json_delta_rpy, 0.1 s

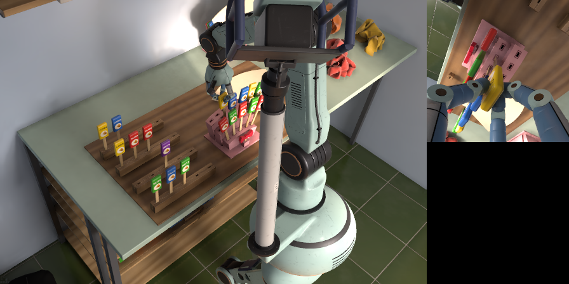R 359 -46 247, -3 -17 -98, 100 1 -3, 6, tips 0 -19 146, 6 4 145, -5 3 146. Base. Camera -436 800 1242, 48 -50 -73, -67 -74 6

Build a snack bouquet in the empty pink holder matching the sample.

{"arm": {"position": {"x": 0.5, "y": -0.8, "z": -1.4}, "grip": 0.03}}
